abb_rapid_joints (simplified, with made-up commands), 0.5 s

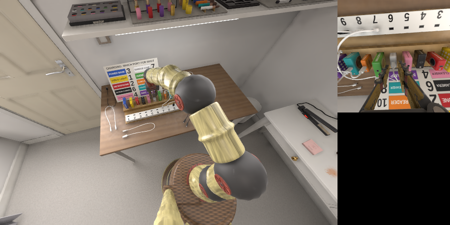R joints -30 7 52 66 -7 38 20, 638 322 108, 28 7 -96, -26 97 0, 27. Torso joints 131. Base. Camera 45 195 826, 51 0 -86, 1 -100 0
MoveAbsJ [-29.7,7.4,51.9,66.1,-7.3,38.1,19.7], v10, fine, tool0;
g_MoveTo 27.2;
Set_torso [130.9];
Set_base [0.0,0.0,0.0];

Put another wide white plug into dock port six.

MoveAbsJ [-30.2,4.1,54.0,67.6,-7.6,37.7,20.5], v40, fine, tool0;
